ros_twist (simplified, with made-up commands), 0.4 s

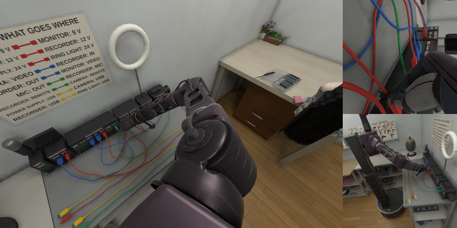R 516 -294 54, 62 -18 -77, 31 95 2, 0, tips 14 34 105, 14 44 106, 6 37 56, -8 34 51, -17 33 46. Base. Head -59 52. Camera 88 -68 697, 31 -53 -79, -86 -51 0

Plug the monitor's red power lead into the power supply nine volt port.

twist: {linear: {x: 0.003, y: -0.001, z: 0.004}, angular: {x: 0.00, y: 0.00, z: 0.00}}
gripper: {position: 0.000}
thumb: {thumb_x: 0.001, thumb_y: 0.009, thumb_z: -0.004}
index: {index_x: 0.002, index_y: -0.010, index_z: -0.004}
middle: {middle_x: 0.000, middle_y: 0.000, middle_z: 0.000}
ring: {ring_x: 0.000, ring_y: 0.002, ring_z: -0.002}
little: {little_x: 0.000, little_y: 0.003, little_z: -0.001}
cmd_vel: {linear: {x: 0.000, y: 0.000}, angular: {z: 0.000}}
head: {pan: 0.00, tilt: 0.00}
